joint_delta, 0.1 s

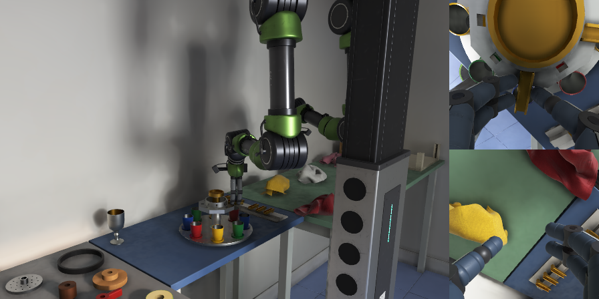R joints 21 -15 118 -20 -67 -150, 389 -376 1003, 0 0 -100, -65 76 0, 47, tips 0 -33 146, 12 31 147, -12 31 147. L joints -31 -16 106 8 -54 165, 357 40 922, -4 5 -100, 72 -69 -6, 15, tips 0 16 144, 12 -16 147, -12 -17 146. Torso joints 819. Base. Camera -530 1118 1410, 64 -74 -21, -75 -66 1

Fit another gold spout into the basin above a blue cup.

R500500500500500500501t500500500i500500500m500500500 L500500499500500500502t500502501i500500500m500500500 B500500500
